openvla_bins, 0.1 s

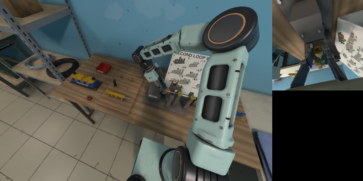R 187 -10 658, 59 64 49, 34 -75 56, 29. Base. Camera 642, 0 -60 -80

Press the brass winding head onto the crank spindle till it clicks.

130 128 128 128 128 128 1 128 128 128
